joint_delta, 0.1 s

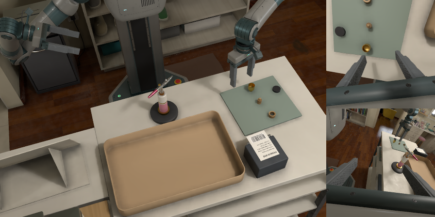R joints 7 55 37 132 -49 92 -41, 347 -300 1155, 13 89 -44, 97 -4 22, 128. L joints 100 54 -101 106 -87 85 74, 594 324 984, 4 1 -100, 37 -93 1, 82. Torso joints 705. Base. Camera 1557 -156 2189, -60 9 -80, 24 97 -8

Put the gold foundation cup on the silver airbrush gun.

L477535493466497492537500 B500500500
